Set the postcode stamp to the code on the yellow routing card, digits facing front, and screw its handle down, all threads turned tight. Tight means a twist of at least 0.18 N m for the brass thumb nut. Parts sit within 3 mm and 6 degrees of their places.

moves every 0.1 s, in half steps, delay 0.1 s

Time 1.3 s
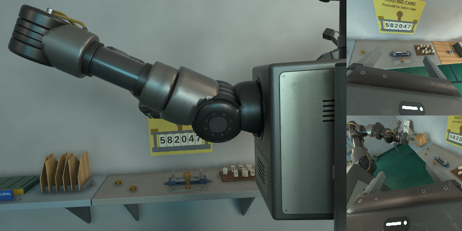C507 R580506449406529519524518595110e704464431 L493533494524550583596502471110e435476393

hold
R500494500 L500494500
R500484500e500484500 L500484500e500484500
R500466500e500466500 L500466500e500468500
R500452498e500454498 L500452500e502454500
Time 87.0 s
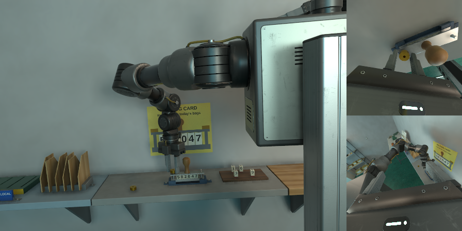C507 R585466483406529519524518595110e710432455 L493600539500600500586500449034e461500498

L500500500500376500500
L500500500500378502500
L500500498500378500500e498512496
L502500500500378500500
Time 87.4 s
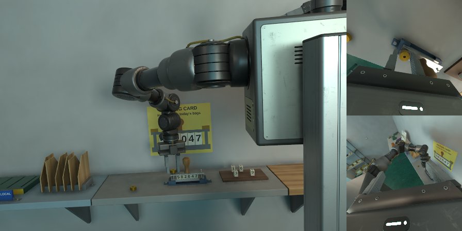C507 R584466483406529519524518595110e710432456 L493600540500600500594500533034e460504497

L500500500500376500500
L500500500500378500500
L500500500500378500500e498508496
L500500500500378500500
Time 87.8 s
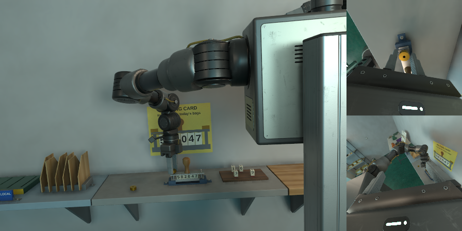C507 R585466483406529519524518595110e710432456 L493600540500600500535500594034e460506496

L502498500500378500500
L500500498500376500500
L500500500500378500500e500502500
L500500500500376500500e502496504
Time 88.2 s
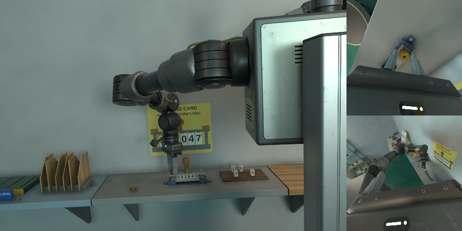C507 R585466483406529519524518595110e710432456 L493600539500600500451500587034e459509495

L502498500500378500500
L502500498500378500500e500502500
L500500500500386500486e500492502
L500498502500426500500
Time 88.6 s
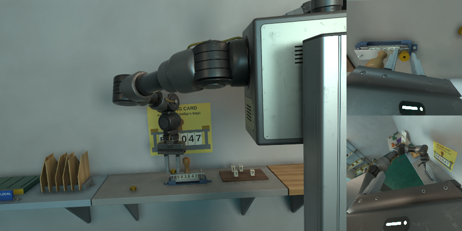C507 R585466483406529519524518595110e710432456 L493600539500600500402500519034e459509495

L500500500
hold
L500500500500500500500
hold
L500500500500500500490
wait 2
L500500500500548500500
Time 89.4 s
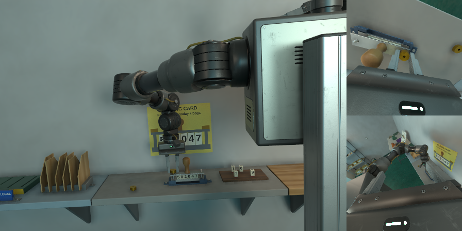C507 R585466483406529519524518595110e710432456 L493600540500600500400500496025e460508496

L500500500500598500500
L500500498500622500500
L500500500500622500500e503482506
L500500500500622500500
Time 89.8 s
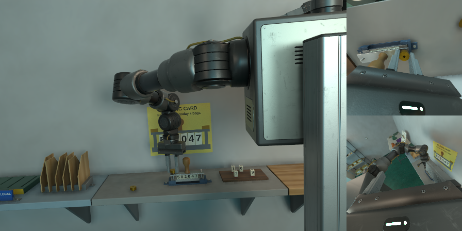C507 R585466483406529519524518595110e710432456 L493600540500600500413500549025e460507496

L500500500500622500500
L500500500500622500500
L500500500500622500500
L500500500500622500500e505484508
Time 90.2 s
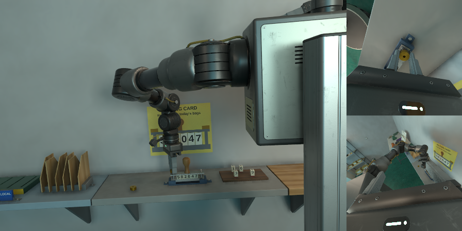C507 R585466483406529519524518595110e710432456 L493600540500600500481500598025e460504497

L500500500500622502500
L500500500500622502500
L500500500500622500500e507482509
L500500500500622500500
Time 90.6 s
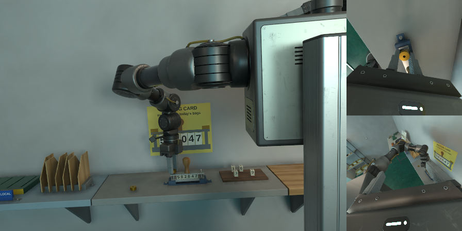C507 R585466483406529519524518595110e710432456 L493600539500600500563500578025e461501498

L500500500500622500500
L500500500500624500500
L500500500500624500500
L500500500500624500500e507480511
